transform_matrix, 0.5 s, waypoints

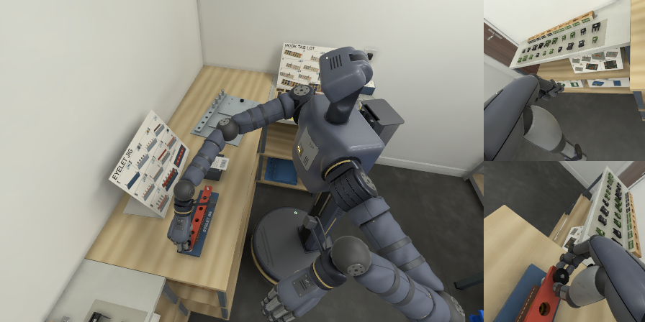R 593 165 82, 0 0 -100, 33 94 0, 19, tips 15 32 124, 24 66 125, 5 65 125, -10 40 63, -21 39 57. L 327 443 316, 0 0 -100, -97 -26 0, 96, tips 15 12 123, 21 -106 124, 4 -106 125, -13 -107 122, -28 -104 102. Base. Camera 475 560 990, -13 -64 -76, -98 17 2
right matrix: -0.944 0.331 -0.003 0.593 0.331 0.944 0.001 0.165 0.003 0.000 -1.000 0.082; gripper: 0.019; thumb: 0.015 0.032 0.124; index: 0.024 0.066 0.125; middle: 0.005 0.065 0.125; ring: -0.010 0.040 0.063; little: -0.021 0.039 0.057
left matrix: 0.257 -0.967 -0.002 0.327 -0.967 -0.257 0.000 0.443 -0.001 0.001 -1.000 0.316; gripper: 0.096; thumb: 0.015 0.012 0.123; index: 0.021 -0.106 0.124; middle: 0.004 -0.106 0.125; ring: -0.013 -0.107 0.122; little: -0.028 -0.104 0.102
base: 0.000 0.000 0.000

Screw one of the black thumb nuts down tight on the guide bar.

right matrix: -0.783 0.623 -0.004 0.594 0.623 0.783 0.002 0.165 0.004 -0.001 -1.000 0.082; gripper: 0.004; thumb: 0.020 0.065 0.109; index: 0.021 0.049 0.119; middle: 0.005 0.049 0.118; ring: -0.010 0.040 0.059; little: -0.021 0.040 0.054
left matrix: 0.257 -0.967 -0.002 0.328 -0.967 -0.257 0.001 0.443 -0.001 0.001 -1.000 0.316
